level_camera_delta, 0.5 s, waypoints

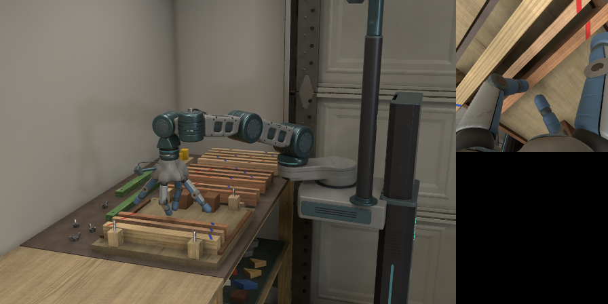R -179 578 1415, 0 100 -1, 31 1 95, 20, tips 0 -20 157, 118 0 143, 0 19 157, -117 0 144. Base. Camera 679, 0 27 96, 100 1 0

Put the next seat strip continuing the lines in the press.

R532472603500500500503t500499501i505500496m500502500r493500494
